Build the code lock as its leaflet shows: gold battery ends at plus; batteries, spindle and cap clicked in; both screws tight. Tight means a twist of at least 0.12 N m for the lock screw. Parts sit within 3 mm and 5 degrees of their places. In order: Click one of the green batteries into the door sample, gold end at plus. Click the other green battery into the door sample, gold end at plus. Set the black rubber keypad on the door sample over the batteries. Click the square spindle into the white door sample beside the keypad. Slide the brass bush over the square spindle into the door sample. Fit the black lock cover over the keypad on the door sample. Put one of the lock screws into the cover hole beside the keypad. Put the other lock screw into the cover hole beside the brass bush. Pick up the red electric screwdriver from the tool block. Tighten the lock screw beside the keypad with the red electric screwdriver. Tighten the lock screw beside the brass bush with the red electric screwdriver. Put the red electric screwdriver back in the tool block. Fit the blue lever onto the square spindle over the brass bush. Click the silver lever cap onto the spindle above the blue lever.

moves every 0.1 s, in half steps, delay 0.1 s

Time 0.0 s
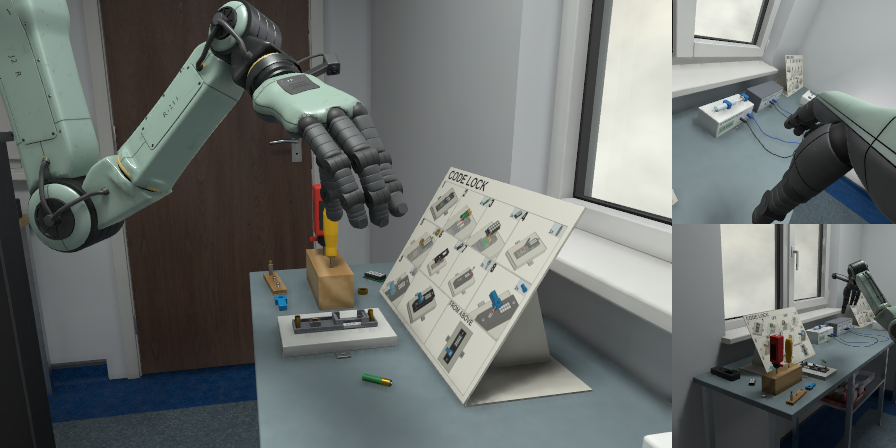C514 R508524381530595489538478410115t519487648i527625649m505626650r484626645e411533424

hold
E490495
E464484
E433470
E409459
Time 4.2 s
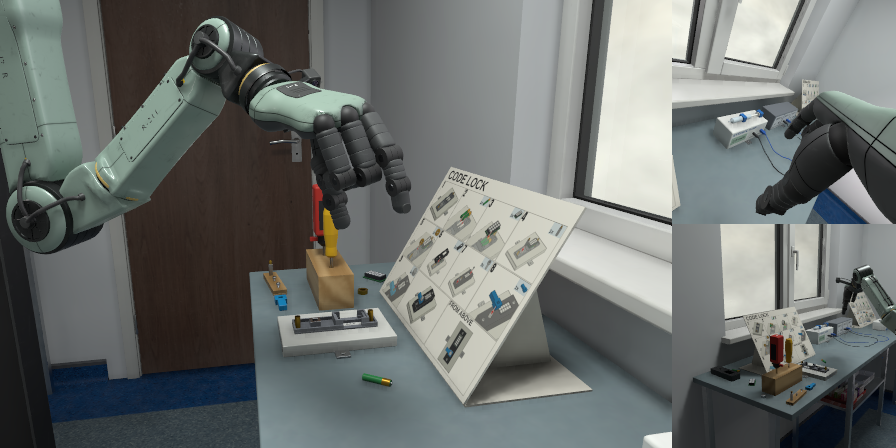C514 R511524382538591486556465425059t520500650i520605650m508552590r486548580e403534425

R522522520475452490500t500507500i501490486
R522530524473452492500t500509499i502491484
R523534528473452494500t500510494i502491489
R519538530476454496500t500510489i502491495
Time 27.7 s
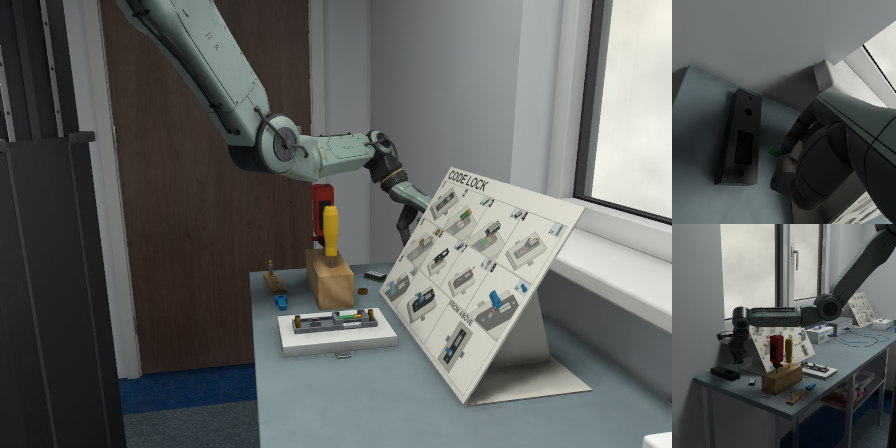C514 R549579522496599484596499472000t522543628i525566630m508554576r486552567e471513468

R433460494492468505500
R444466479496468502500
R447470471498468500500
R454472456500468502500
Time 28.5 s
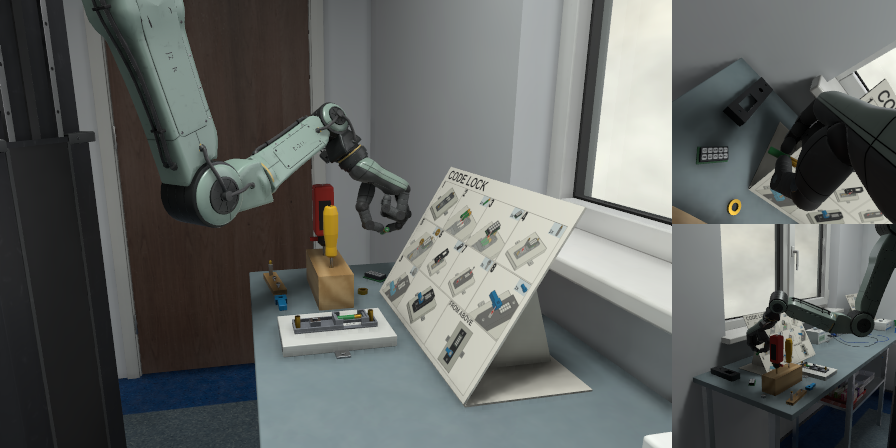C514 R528564507503598482598501522000t523543628i525566630m508554576r486552567e450530442

R491486396513468507500
R495492402513472507500
R498496410512476505500
R499498418512480503500
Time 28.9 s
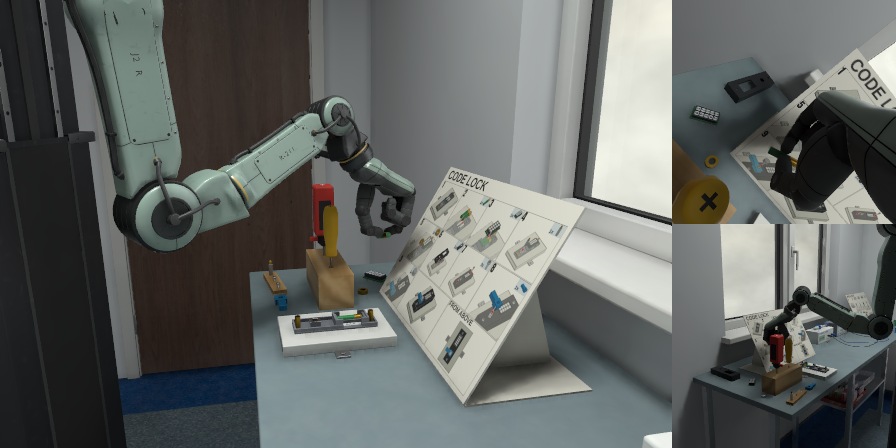C514 R526562485501600493590502544000t523543628i525566630m508554576r486552567e439534423

R497500422512484503500
R497500424512486503500
R497500424510486503500
R497502426510486501500
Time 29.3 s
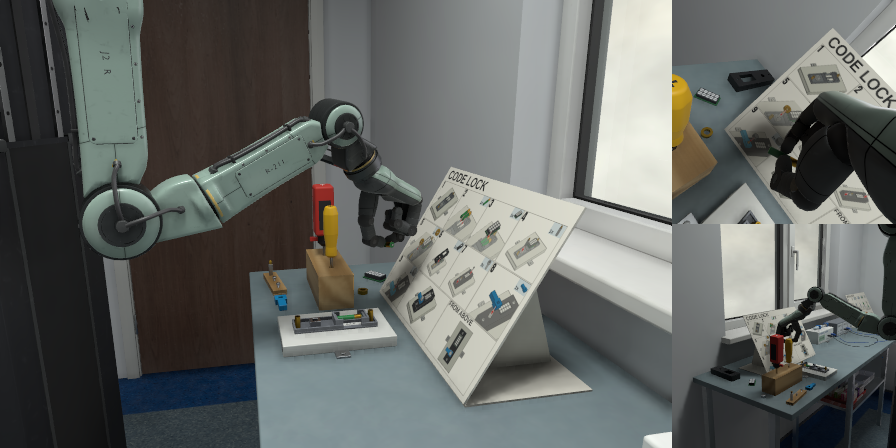C514 R525561469500600503583499555000t523543628i525566630m508554576r486552567e429534417

R498504430510488501500
R496502436510490501500
R497504444508492499500
R498504460506494499500
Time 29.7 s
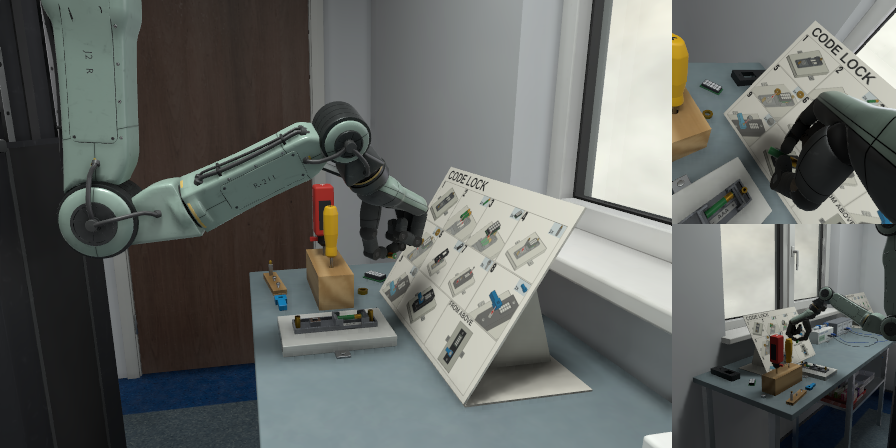C514 R524562454499599511578494562000t523543628i525566630m508554576r486552567e423534418

R498502476502496502500
hold
hold
R500500500
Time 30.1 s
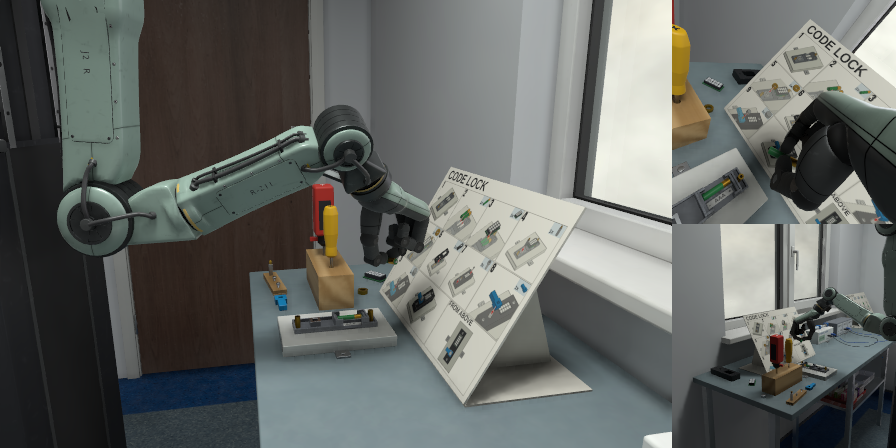C514 R524562450498599513576493564000t523543628i525566630m508554576r486552567e423534419

B496500500
B486500500
B472500500
B460500499
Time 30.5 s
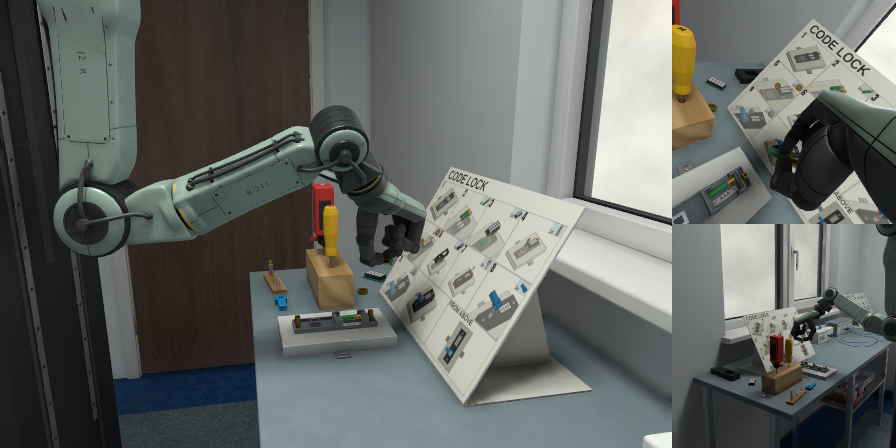C514 R521563450498599513576493564000t523543628i525566630m508554576r486552567e420534419

B452500499
R496498500500500498500 B450500499
B451500499
B457500499
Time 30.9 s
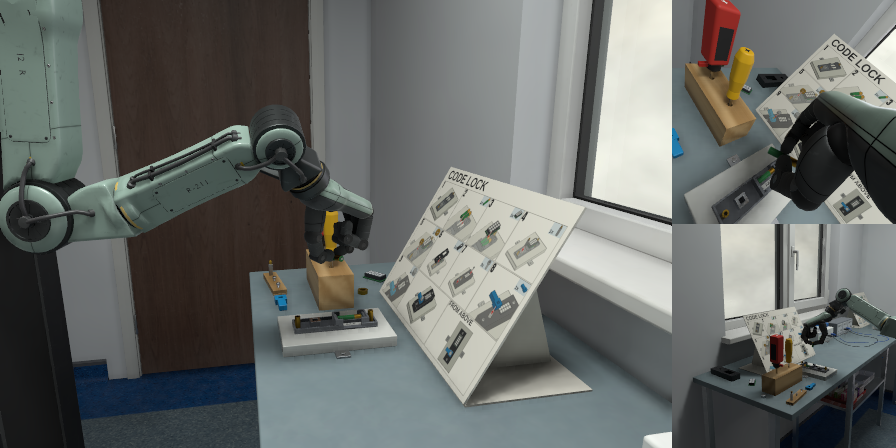C514 R499562454499599513576493564000t523543628i525566630m508554576r486552567e401534423

B467500500
B480500500
hold
R506502499
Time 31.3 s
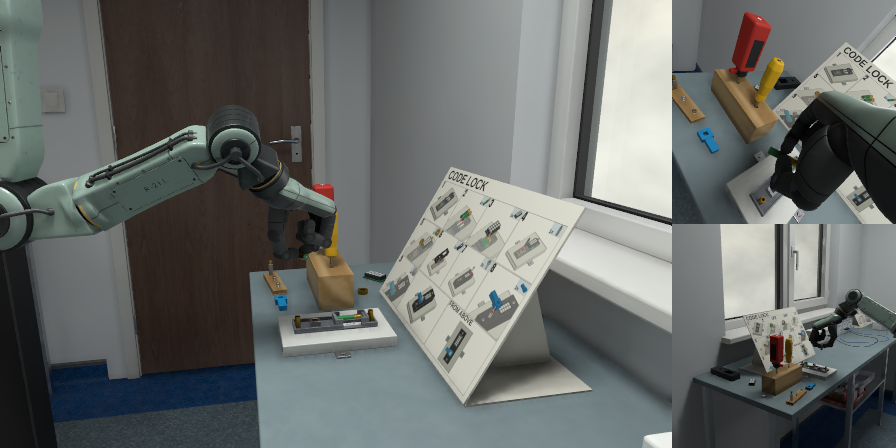C514 R486562456499599513577492564000t523543628i525566630m508554576r486552567e386534426

hold
hold
hold
hold
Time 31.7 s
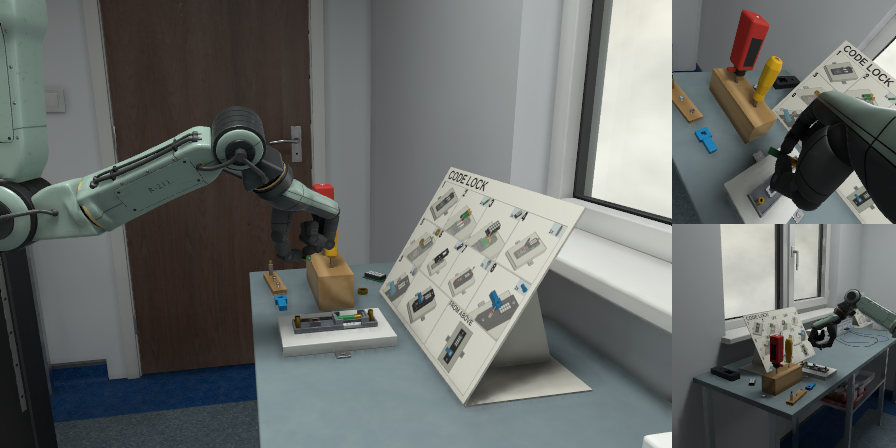C514 R488562456498599513577493564000t523543628i525566630m508554576r486552567e386534426

hold
hold
R504502500500496498500
R504504502502490496500
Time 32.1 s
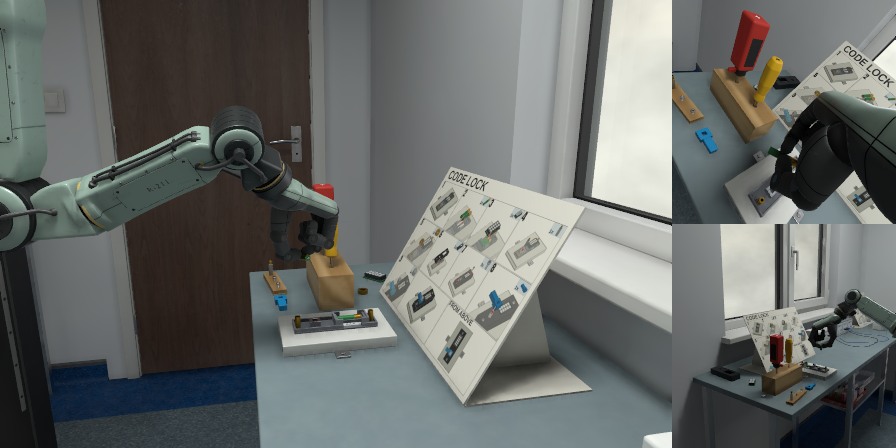C514 R488562456499599513576493564000t523543628i525566630m508554576r486552567e386534426

R510508501503482494500
R516514500503472494500
R524522498503462492500
R530526497505456489500
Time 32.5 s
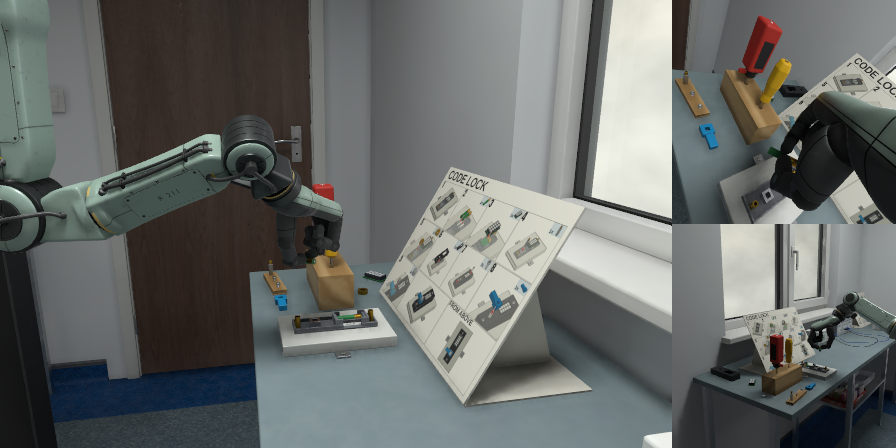C514 R490565456501599515564488576000t523543628i525566630m508554576r486552567e390534426

R532528495505450489500
R533530493505448491500
R535532493505448491500
R537532490505448491500
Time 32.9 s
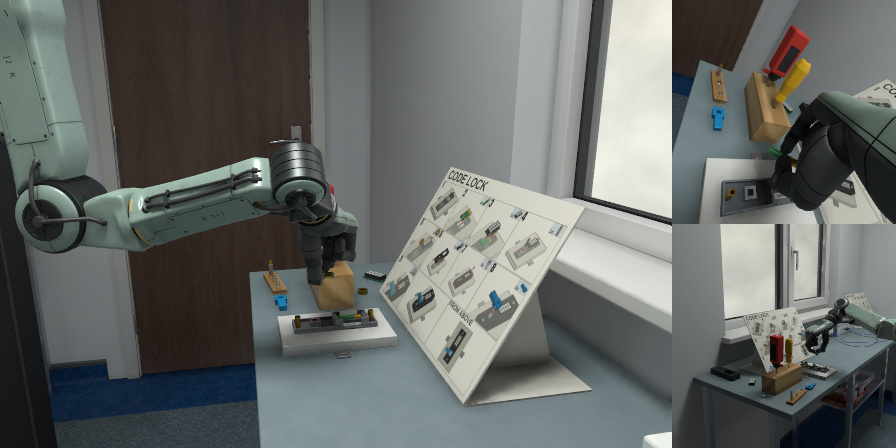C514 R498571455502598520529481594000t523543628i525566630m508554576r486552567e406534425

R535530489507448493500
R533526489508448495500
R529522489506452495500
R523518490506458495500
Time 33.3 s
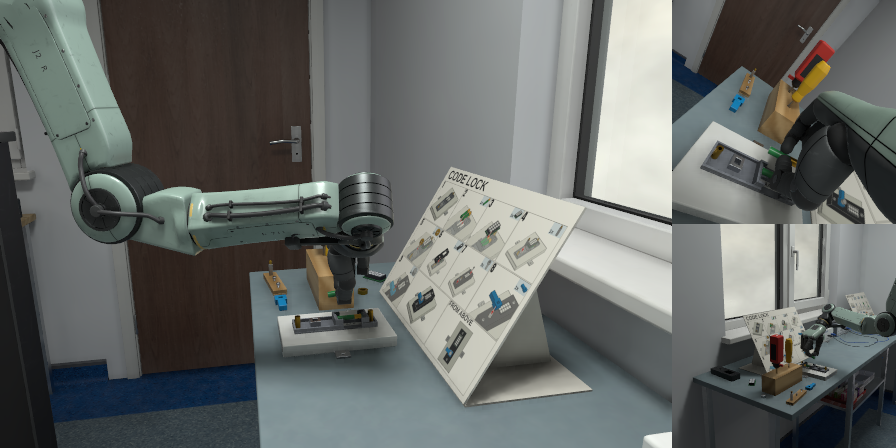C514 R505578453498597525490475596000t523543628i525566630m508554576r486552567e427530422

R517520492506466497500
R512522495504476498500
R506520497500488498500
R502516498
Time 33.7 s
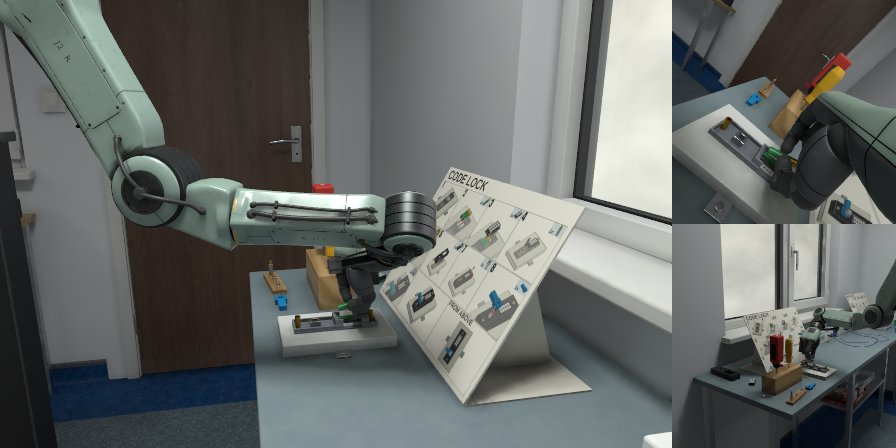C514 R508583452494596528468471590000t523543628i525566630m508554576r486552567e441524420

R500508500500500500500
R498504500500500500500
hold
R500500500
hold
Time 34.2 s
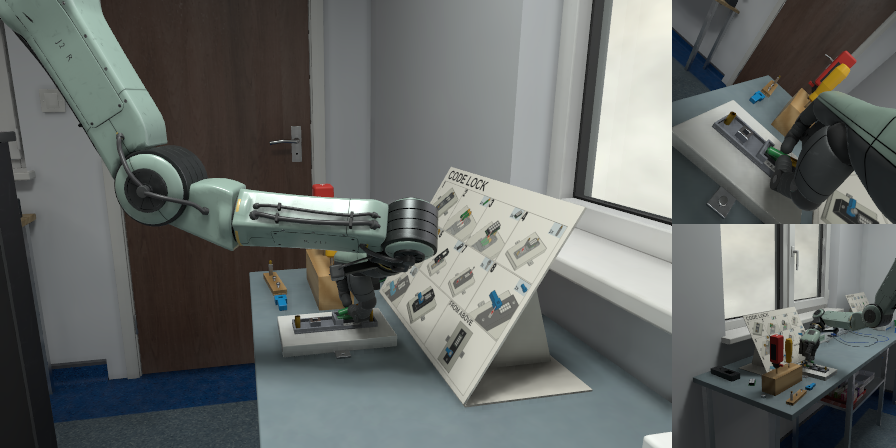C514 R508584452494596528467472590000t523543628i525566630m508554576r486552567e443523420

R500500500500502500500
R500500500500506502500
R502500500498512504500
R502500500498516504500
R502502500498520504500
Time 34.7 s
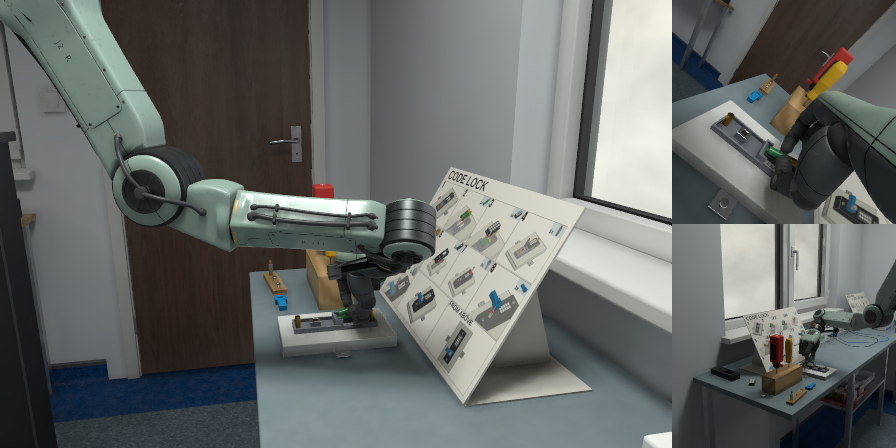C514 R508584452494596528472472592000t523543628i525566630m508554576r486552567e442524420

R502504500501522506500
R502504500501520506500
R502504500498516504500
R502506500
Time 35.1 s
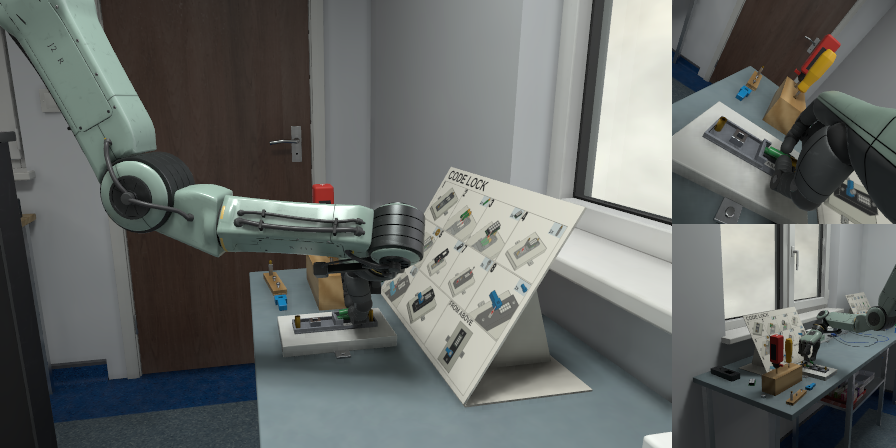C514 R509585452494596528487471595000t523543628i525566630m508554576r486552567e438526420

R500510500500504500500
R500512500
R500512500
R500510500
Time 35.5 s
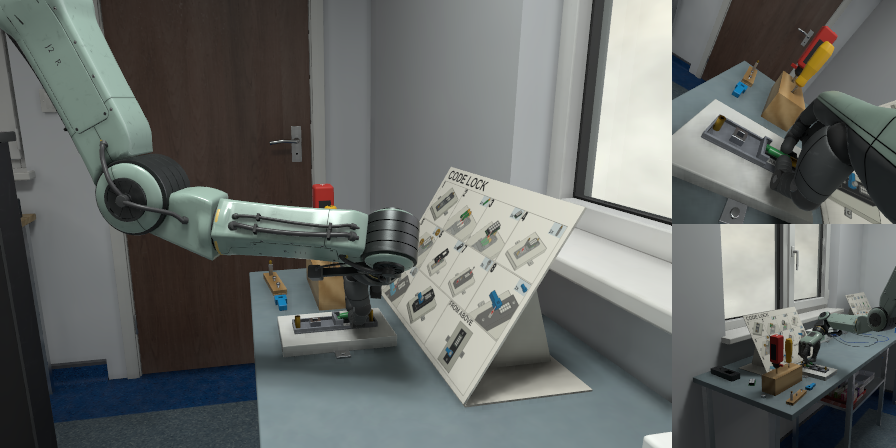C514 R509587452494596528492472596000t523543628i525566630m508554576r486552567e436526420

R500508500
hold
hold
R500500500
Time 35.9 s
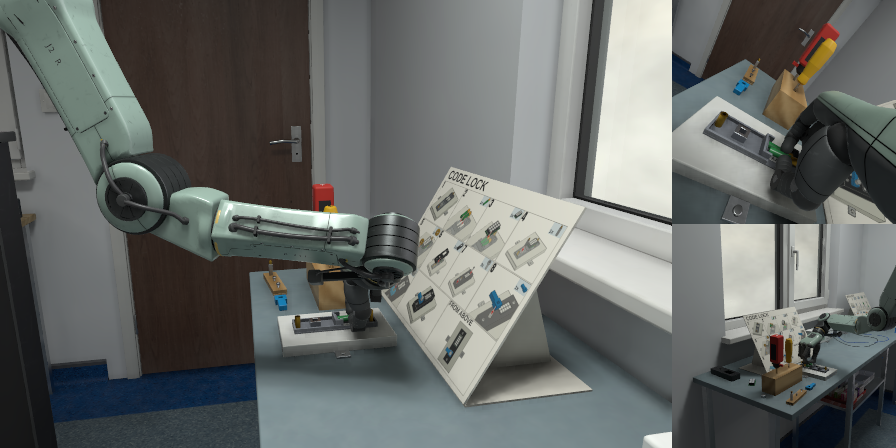C514 R509588452495596528492471595000t522543628i525566630m508554576r486552567e437526420

R500494500
R500484500
R500478500
R500482500
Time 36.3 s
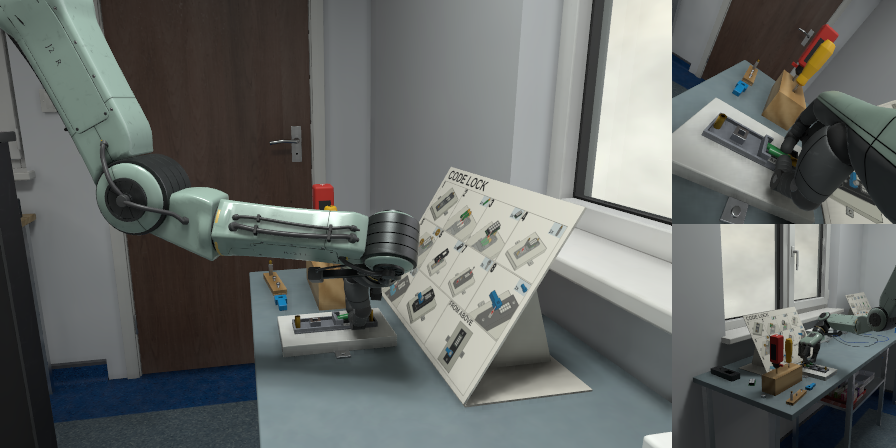C514 R509587452495596528492472596000t523543628i525566630m508554576r486552567e436526420

R500488500
hold
hold
hold
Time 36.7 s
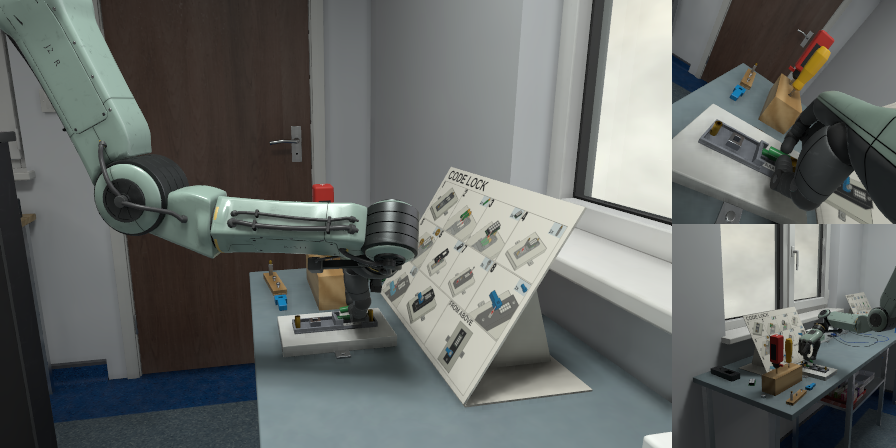C514 R509584452495596528492472596000t523543628i525566630m508554576r486552567e436526420

hold
R498502500500496500500
R498506500500494500500
R498508500500494500500
R498510500
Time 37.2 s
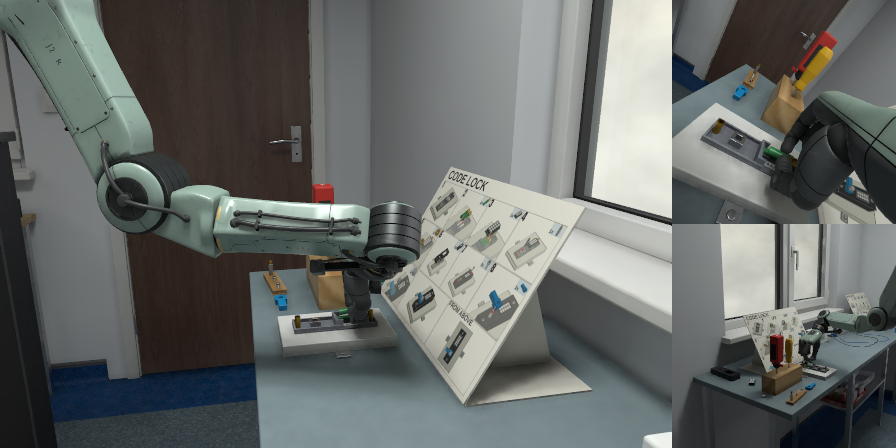C514 R509585452494596528489472595000t523543628i525566630m508554576r486552567e437526420

R498510500500498498500
R498512500t500504499i502494496
R500512500
R502510500
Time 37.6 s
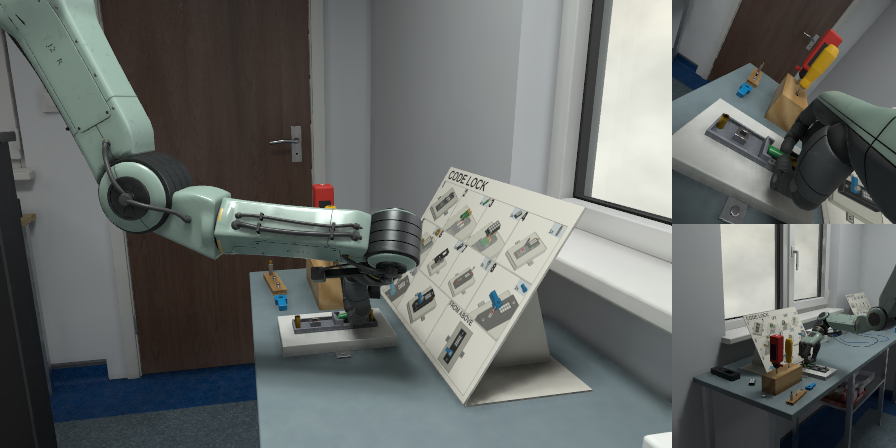C514 R509587452494596528487472595000t523543628i526566630m508554576r486552567e437526420

R500508498
hold
R500500500
hold
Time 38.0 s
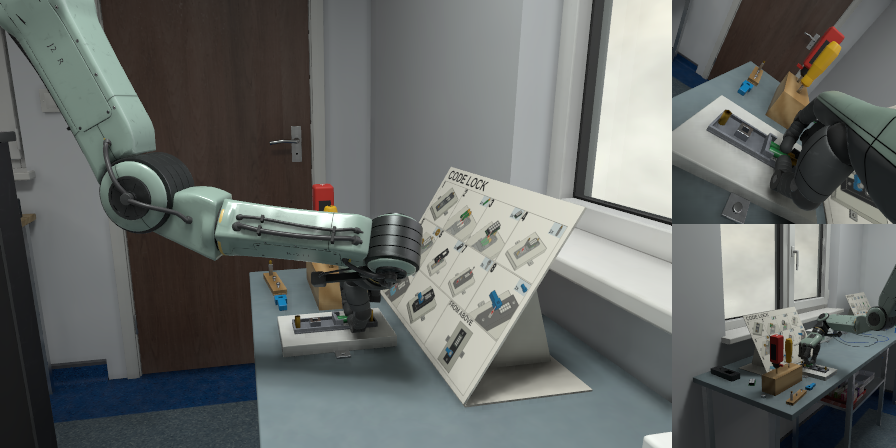C514 R509589452494596528487472595000t523543629i526566630m508554576r486552567e438526420

Ri500495497
Rt500502499i500497498
Rt500499500i501500500
Ri500501500
Rt500499500
Rt500499500i500502500
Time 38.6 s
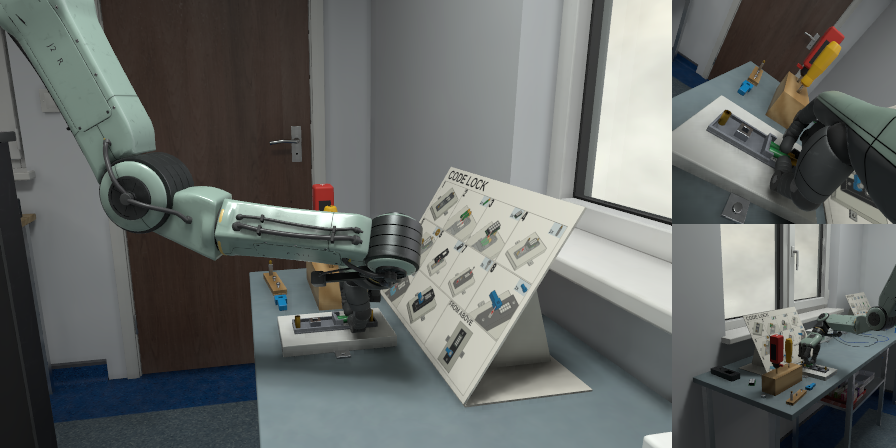C514 R509589452494596528487472595000t523542629i526566630m508554576r486552567e438526420

Rt500497500i500503500
Rt500496500i500504500
Rt500497500i499504500m500499503r500499502
Rt500499500i499503500m500499507r500498506
Rt500501500i499502500m500500507r500499507
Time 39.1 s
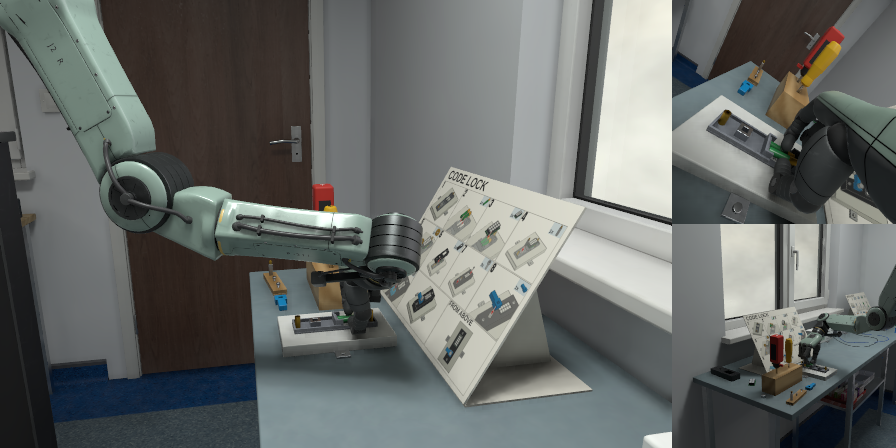C514 R509589452494596528487472595005t522538629i526571630m508554577r486552567e438526420

R500496500i499501500m500500507r500499506
R500490500m500499506r500499506
R500486500t500501500m500499505r500498505
R500486500r500499504
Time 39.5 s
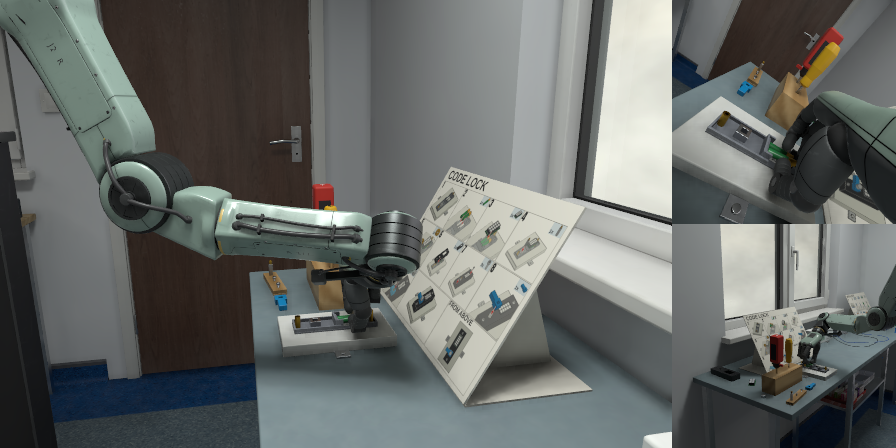C514 R509588452494596528487472595005t522539629i524573630m508553586r487550575e437526420

R500490500m500500502r500499502
hold
hold
hold
Rt500504500i500497500
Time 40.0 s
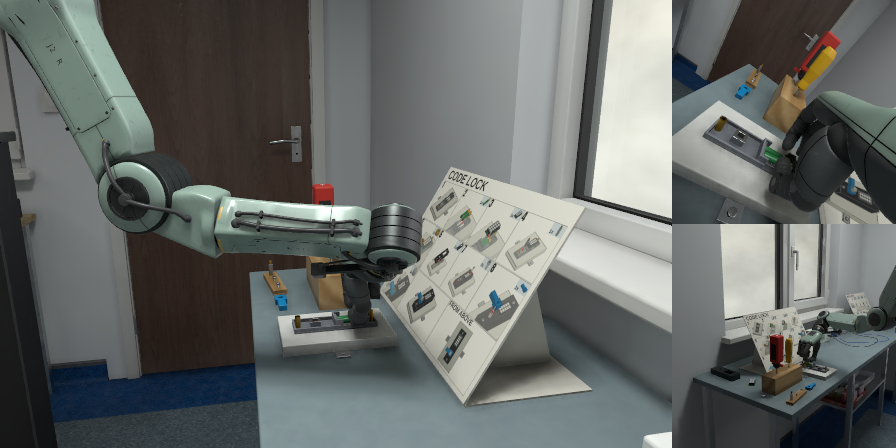C514 R509586452494596528487472595004t523540628i524573630m508552589r487548580e437526420

Rt500505500i500496500
Ri500496500
Rt500503500i501496500
Rt500503500i501496500
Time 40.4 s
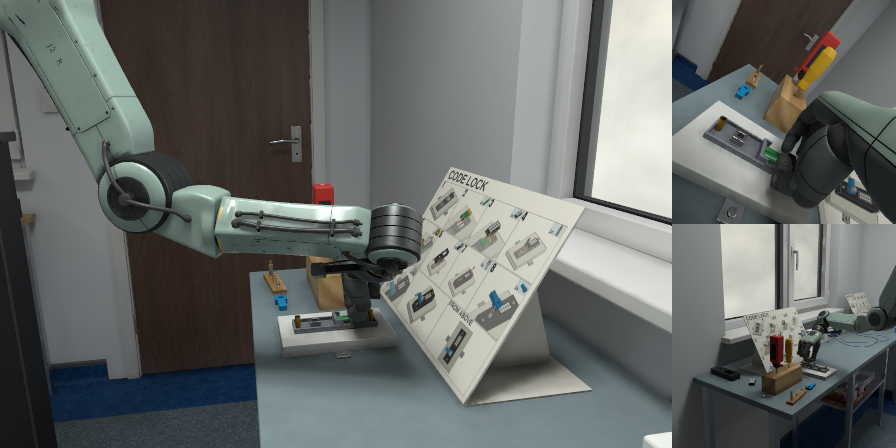C514 R509586452494596528487472595000t523544629i524569630m508552589r487548580e437526420

Ri500496500
Rt500504500i500496500
Rt500504500
R500504500t500499500i500499500
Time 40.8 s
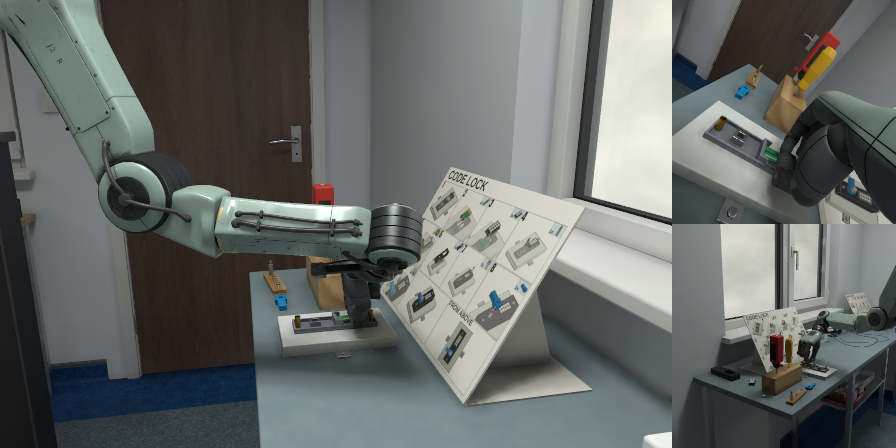C514 R509586452494596528487472595000t523547629i525564631m508552589r487548580e437526420

R500508500t500505497i501495497m500500497r500500498
R500512500t500502499i500497499m500499496r500500496
R500516500t500502499
R500518500t500502499i500497499m500500496r500500497
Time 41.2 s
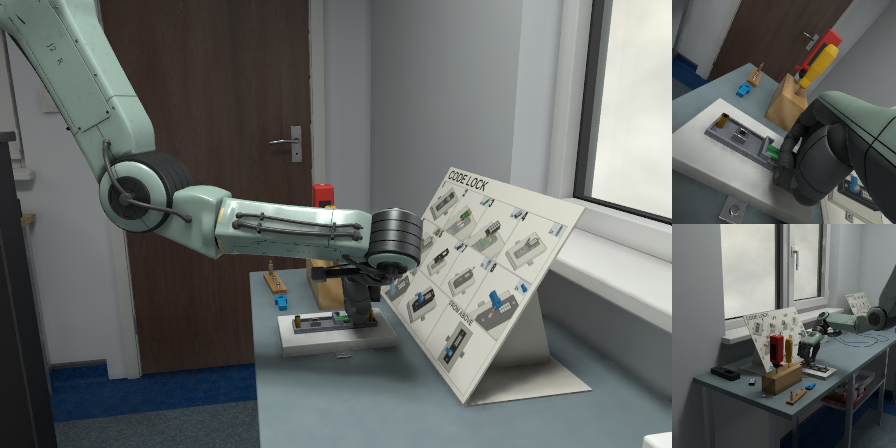C514 R509587452494596528487472595000t522549628i525563630m508552586r487548577e438526420

R498520500t501510495i502490494r500501497
R498520500t502508496i502491495m500501497
R498522500t501504499i501494497
R498524500t501501501i501496499m499500500
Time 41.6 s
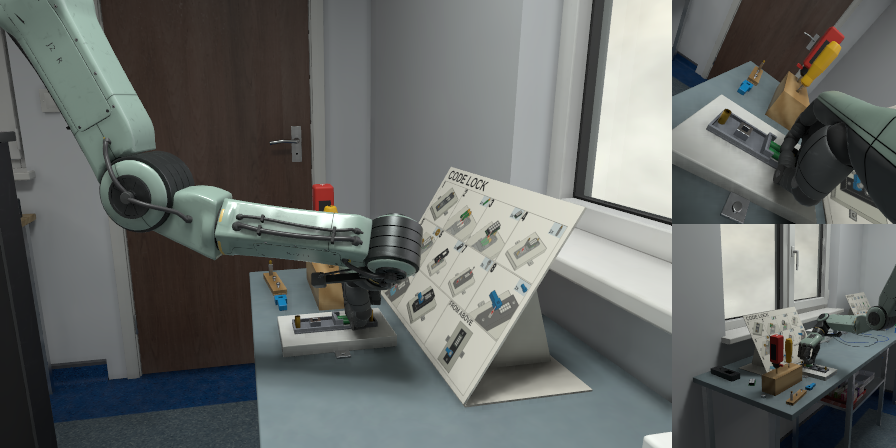C514 R509589452495596528487471595000t522550626i525564629m509553583r487549573e438525420

Rm500500502r500500501
R498522502r500500502
hold
Ri500495500m500500501
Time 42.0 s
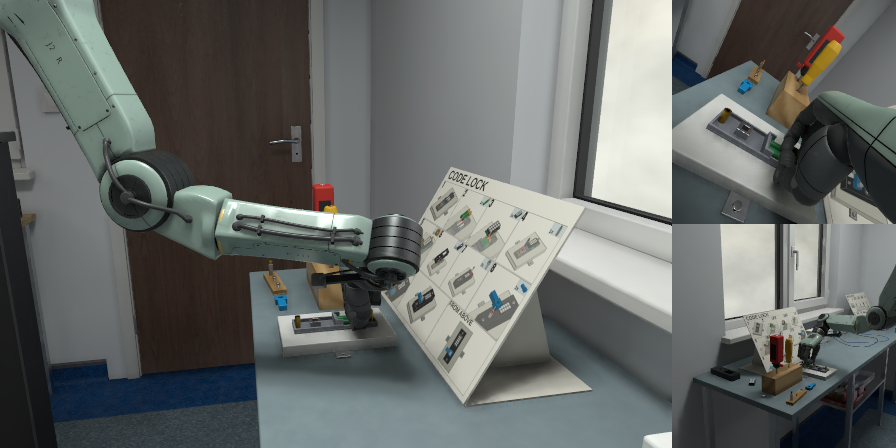C514 R509589452495596528487472595000t522550625i526565629m508553584r487549575e438525420

R498514502t500497502i499499500m500500502r500500501
R498504502t500488504i498508502m499500503r500499503
R498486502t501483503i498517501r500499504
R500466504t500480504i497518501m500500503r500499504
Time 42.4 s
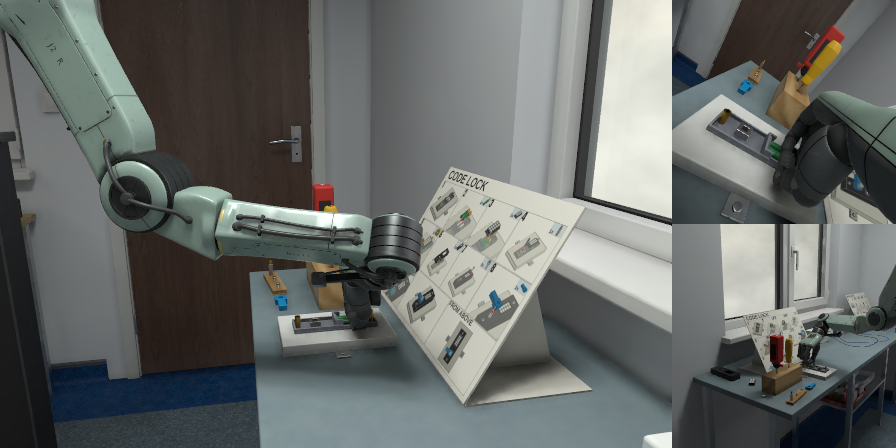C514 R509588452494596528487472595000t522546627i524569630m508553587r487549577e438526420

R506456522500504498500t500485503i499512500r500500502
R514458543497508494500t499493500m500500502
R523468570493514493500t500498499i500501500
R529476594491520493500
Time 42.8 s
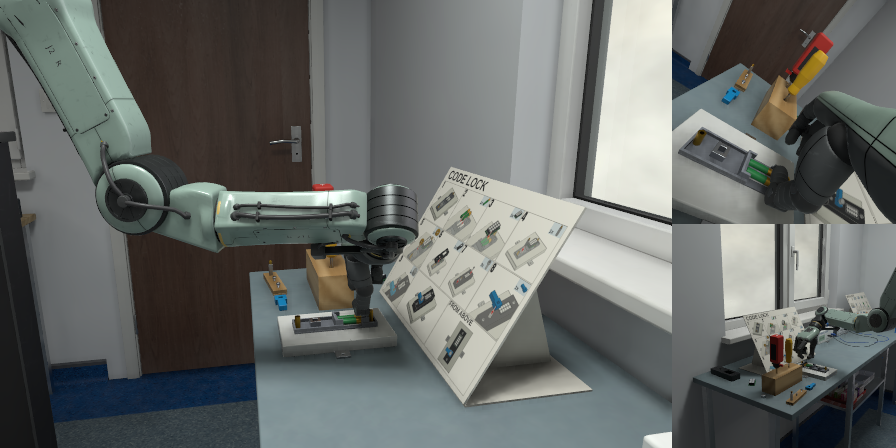C514 R511580458498597526491474596021t522528630i523584630m508552589r487548580e435527422

R528486610491520495500
R527490614494520497500
R525494616492522501500
R523498618493522507500
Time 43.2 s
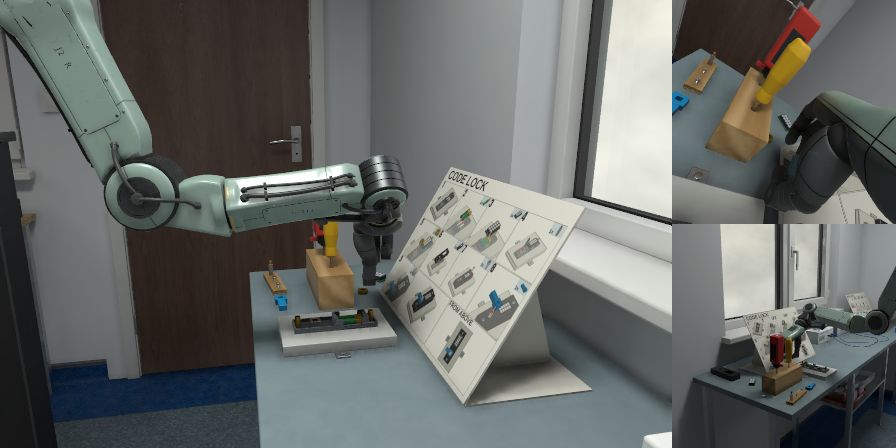C514 R518577482503598518505481598021t522528629i523584631m508552589r487548580e434527429

R523504618493522513500
R523510616492524517500
R522516608490524519500
R521522596492524519500
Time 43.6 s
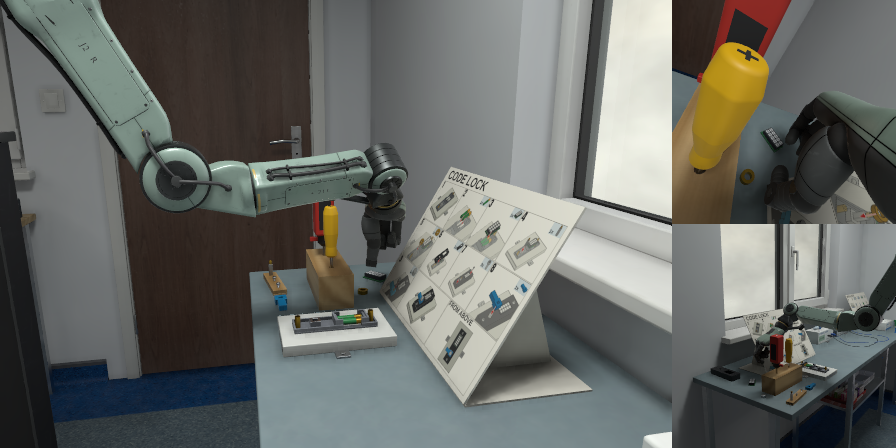C514 R523578507494599511524490597021t522528629i523584631m508553589r487548580e441523440

R517526575496522516500
R511530553497518512500
R507526533501514508500
R504520518502510504500
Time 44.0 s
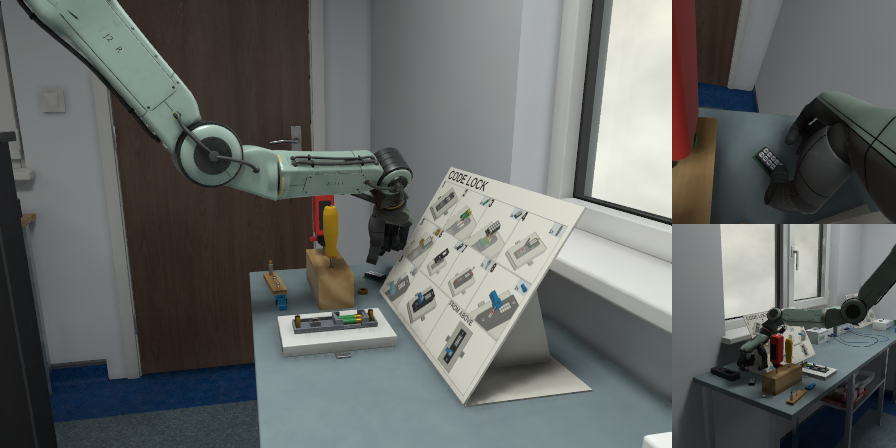C514 R525584522484598509538498592021t522528629i523584631m508553589r487548580e451516450

R501512508
R500506502
hold
hold
R500506498
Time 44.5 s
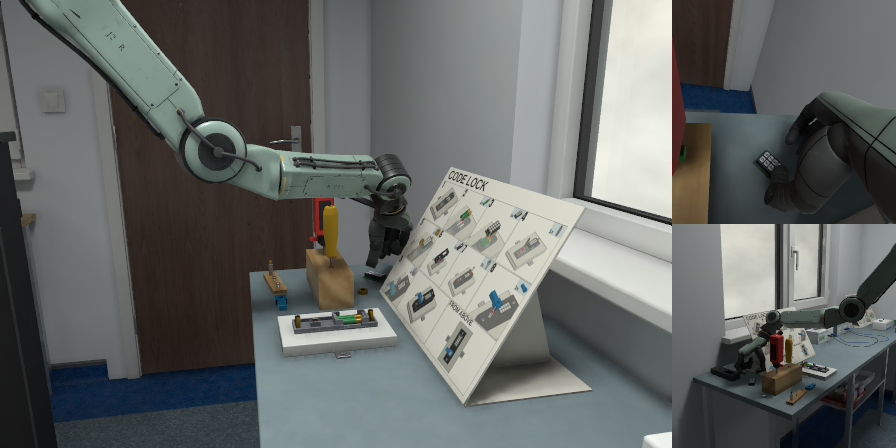C514 R526586524483598510541498591021t522528629i523584631m508553589r487548580e452514452

R498514500
R496524502
R494532503500500498500
R496534500
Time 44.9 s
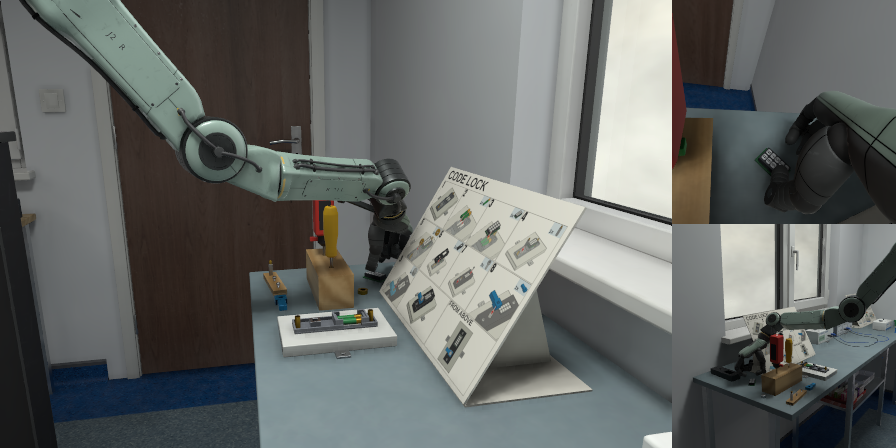C514 R525589524483598510541498591021t522528629i523584631m508553589r487548580e452514452

R498530500
R500520500
R500512500
R500506500
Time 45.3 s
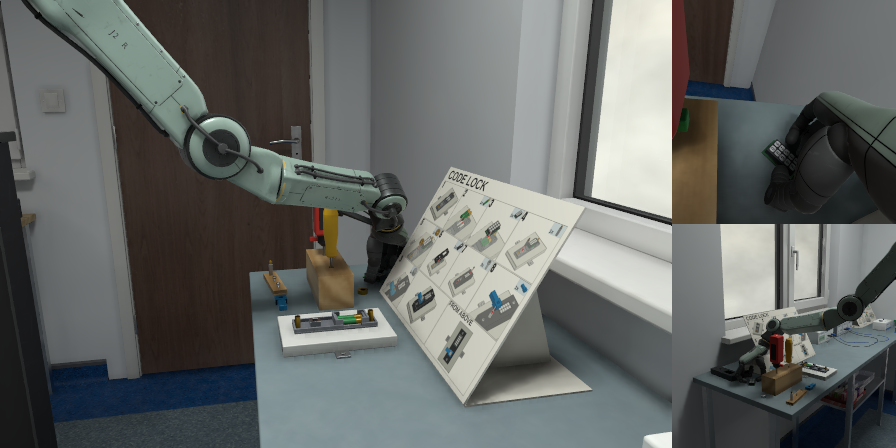C514 R525596524484598510541498591021t522528629i523584631m508553589r487548580e453513453

hold
hold
Rt500503500i500496500
Rt500505500i501495500
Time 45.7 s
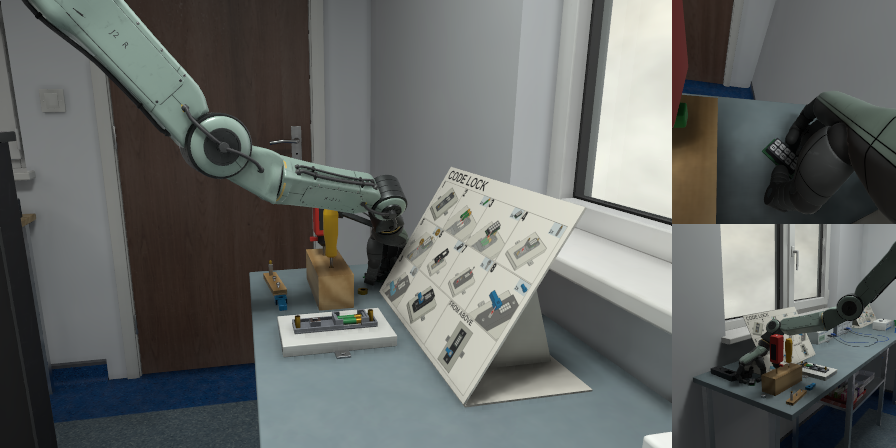C514 R525596524484598510541497591021t522528628i523584631m508553589r487548580e454513453

Ri501495500
Ri501495500
Ri500495500
Rt499502500i500495500
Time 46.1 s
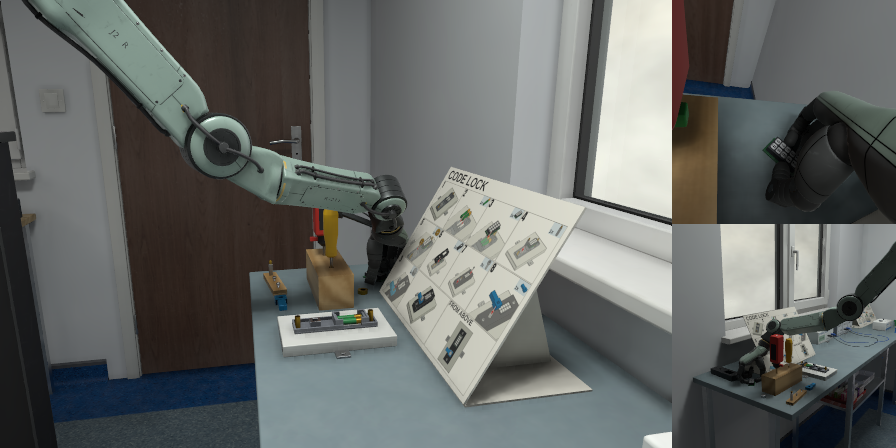C514 R525596524484598510541498591013t523533628i524578631m508553589r487548580e454513453

Rt500499500i500498500
Rt500501499i501497498m500500499r500500499
Rt500505498i501494497m500500496r500500496
Rt501508497i502492496
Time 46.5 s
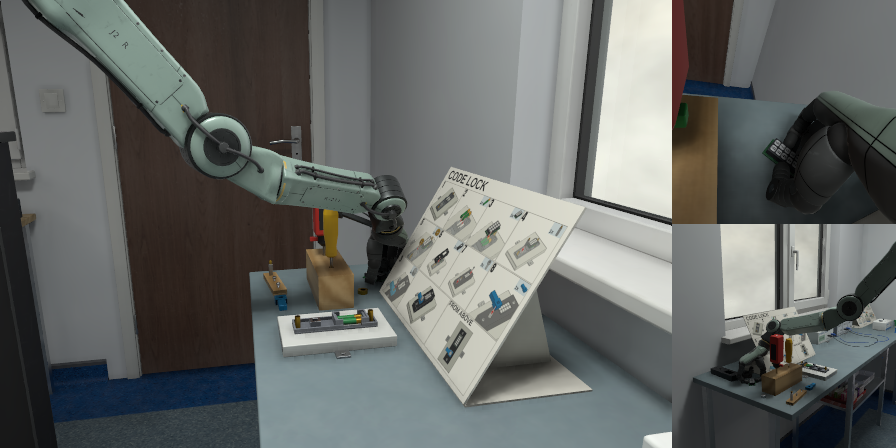C514 R525596524484598510541498591012t522533628i524576630m508552589r487548579e454513453

Ri501493497m500500496r500500496
Rt500508497i501491496m500500496r500500497
Rm500500496r500500497
Rm500500496r500500497
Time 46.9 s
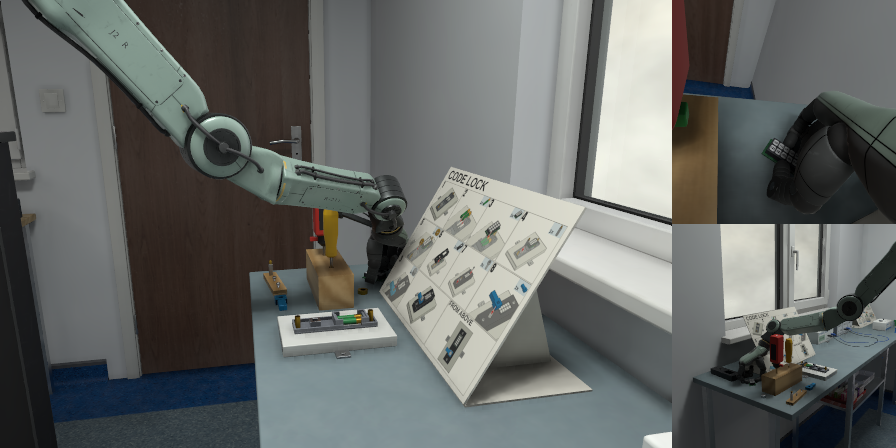C514 R525596524484598510541497591010t522535628i524576630m508553583r487548574e454513453

Rm500500496r500501497
R500496500
R500486500t501507497i502490496m500500497r500501497
R500466498m500501497r500501497
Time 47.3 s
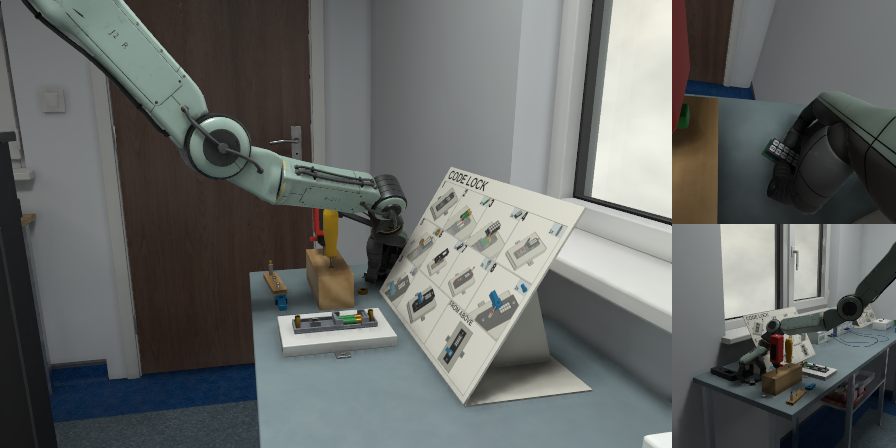C514 R525596524484598510541498591010t522535629i524576631m508553579r487549571e453513453

R499442494498498500500
R496430478496492500500
R494432458494484503500r500502499
R490442433494476503500
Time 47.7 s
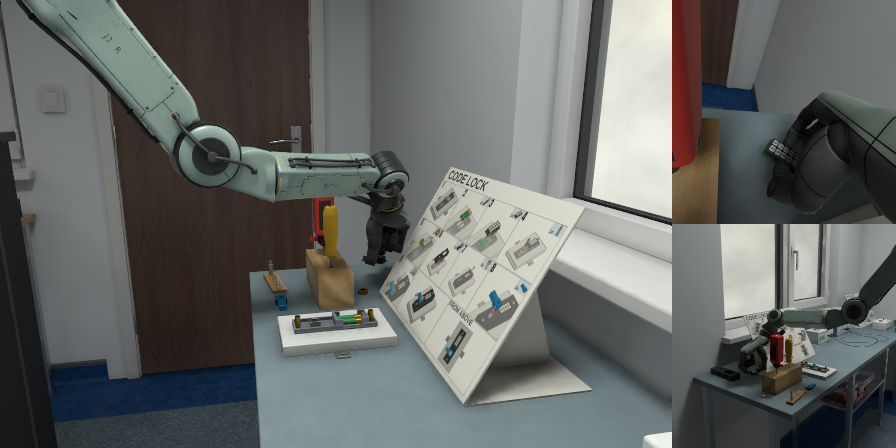C514 R524583521484598508537499593011t523535629i524575631m508554576r487550568e450516451

R483456407496468500500
R476472390498466498500
R473480382502464496500
R471490382502464498500
